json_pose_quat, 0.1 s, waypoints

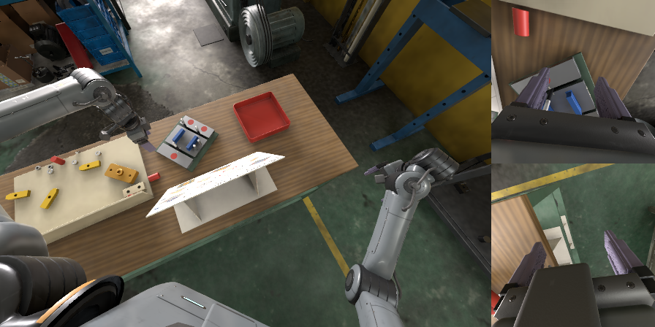R 542 -360 126, 0 0 -100, -74 -67 0, 94. L 400 514 112, 0 0 -100, 67 74 0, 70. Base. Camera 212 21 775, 34 13 -93, 37 -93 0
{"right": {"position": [0.542, -0.360, 0.126], "rotation": [0.002, -0.914, 0.405, -0.001], "gripper": 0.094}, "left": {"position": [0.400, 0.514, 0.112], "rotation": [0.001, 0.361, 0.932, 0.000], "gripper": 0.070}, "base": [0.000, 0.000, 0.000]}

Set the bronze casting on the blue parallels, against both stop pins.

{"right": {"rotation": [-0.001, -0.916, 0.402, -0.002]}, "left": {"position": [0.338, 0.550, 0.100], "rotation": [0.001, 0.519, 0.855, 0.000]}}
